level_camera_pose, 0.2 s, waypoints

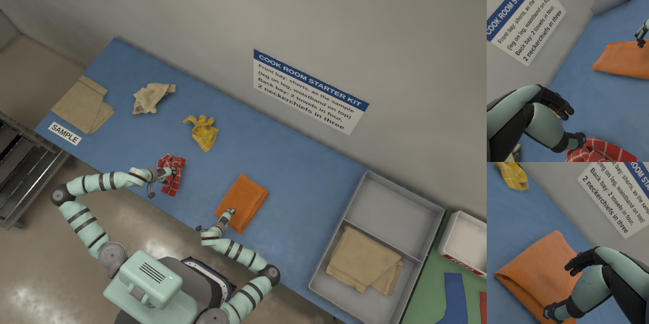R -111 1631 314, 10 98 16, 54 -19 82, 59, tips 13 3 104, 18 75 105, 4 75 105. L -361 1475 462, 0 100 0, -78 0 -63, 31, tips 13 -17 104, 17 -61 105, 3 -61 105. Base. Camera 1707, -2 94 34, 100 2 0
R472908328510598516554481582059t500500500i500500500m500500500 L410869366500600500422500437031t500500500i500500500m500500500 B500500500

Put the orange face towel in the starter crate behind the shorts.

R472909329511598516554481582059i500499500 L410869366500600500422500437032
